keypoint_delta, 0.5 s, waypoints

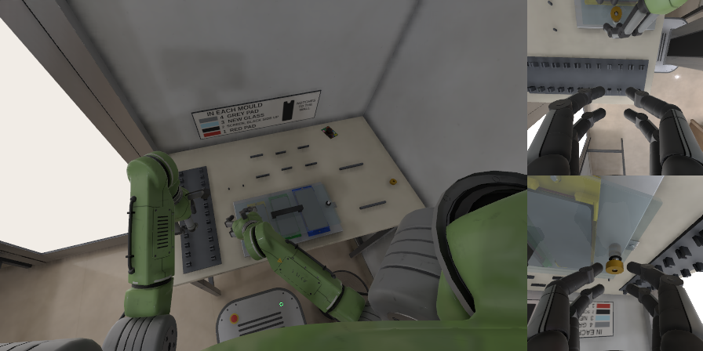R -80 768 302, -30 79 54, -86 1 -50, 33, tips 18 -24 146, 18 25 146, -18 24 146, -18 -25 146. L -223 646 253, 0 100 0, 25 0 -97, 28, tips 18 22 147, 18 -22 146, -18 -22 146, -18 22 146. Base. Head -15 58. Camera 830, 0 85 53, 100 0 0

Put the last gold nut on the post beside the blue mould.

R552463537523515486507507499t500498500i500502500m500502500r500498500 L500500500501500496499500505t500499500i500499500m500500500r500500500 B500500500
